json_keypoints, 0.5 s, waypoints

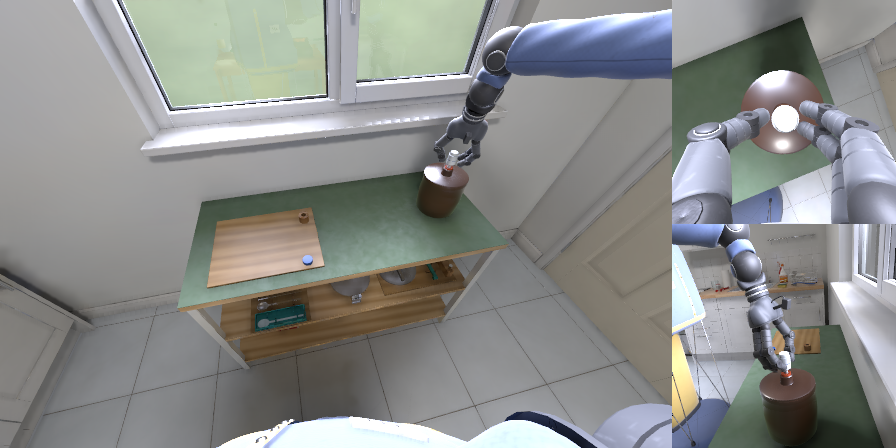R 893 -454 236, 31 -10 -95, -27 -96 1, 38, tips 0 -31 177, 15 30 178, -15 29 178. Camera 137 -11 711, 69 -3 -72, -4 -100 0
{"arm": {"points": [855.5, -441.6, 349.3, 900.4, -425.9, 235.4, 884.9, -481.4, 236.3], "thumb": [0.0, -30.7, 176.9], "index": [15.2, 29.7, 178.1], "middle": [-15.2, 29.2, 177.6]}}

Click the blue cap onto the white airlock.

{"arm": {"points": [852.3, -435.4, 390.9, 898.5, -413.2, 276.9, 880.4, -480.7, 277.9], "thumb": [0.0, -36.9, 176.8], "index": [15.2, 35.7, 178.1], "middle": [-15.2, 35.2, 178.6]}}
